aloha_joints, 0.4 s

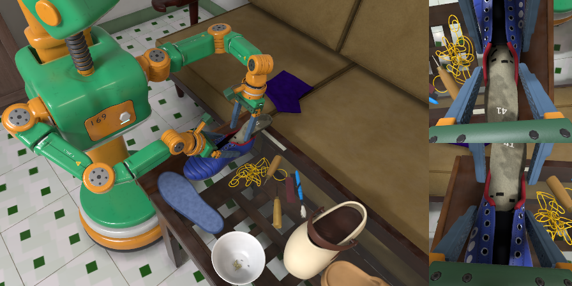R joints 60 -16 -86 77 -127 42 7, 277 285 493, 5 80 -60, 100 -7 0, 73. L joints 73 93 -64 106 -74 95 -77, 283 326 539, 1 -23 -97, -100 3 -2, 56. Torso joints 367. Camera 755 -148 1273, -50 40 -77, 61 79 1
[1.277, 1.621, -1.118, 1.850, -1.293, 1.653, -1.343, 0.70, 1.050, -0.279, -1.500, 1.348, -2.208, 0.733, 0.129, 0.92, 0.367]

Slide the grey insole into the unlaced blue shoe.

[1.336, 1.528, -1.040, 1.512, -1.216, 1.889, -1.570, 0.70, 1.049, -0.280, -1.502, 1.342, -2.207, 0.733, 0.127, 0.80, 0.366]
